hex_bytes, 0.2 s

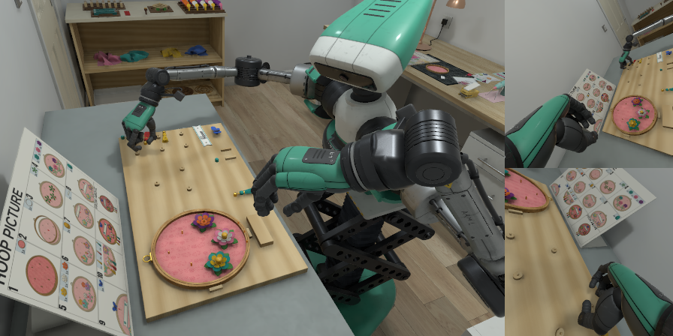R -302 622 879, 0 100 -1, -53 0 -85, 13, tips 17 27 106, 18 67 108, 7 44 74, -10 40 66, -21 40 59. L 63 347 365, -23 97 11, 88 26 -40, 12, tips 15 -33 125, 21 -60 125, 4 -60 126, -12 -61 122, -28 -63 109. Base. Camera 1504, 4 61 79, 100 -6 0

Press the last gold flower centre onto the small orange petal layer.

5D4746803800800800DC9800800800800800800800800800800800800800800800800800800800800800DFB800800800800800800800800800800800800800800800800800800
